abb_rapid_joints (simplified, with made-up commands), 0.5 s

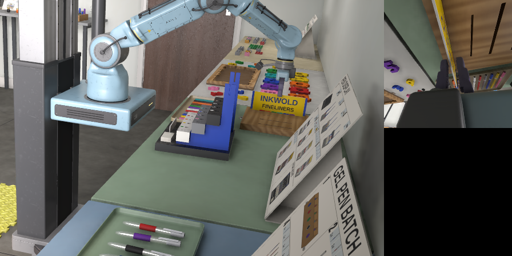R joints 0 53 29 73 -49 73 14, 664 160 98, 0 -5 -100, 0 -100 5, 15. Torso joints 471. Base. Camera 667 -1573 494, -17 93 -31, 97 21 9
MoveAbsJ [-0.4,52.8,29.0,73.4,-49.2,72.5,13.8], v10, fine, tool0;
g_MoveTo 15.2;
Set_torso [470.6];
Set_base [0.0,0.0,0.0];

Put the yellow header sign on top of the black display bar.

MoveAbsJ [-0.2,54.6,28.4,74.6,-49.0,69.0,15.5], v60, fine, tool0;
g_MoveTo 12.2;
Set_base [0.0,-0.2,0.0];
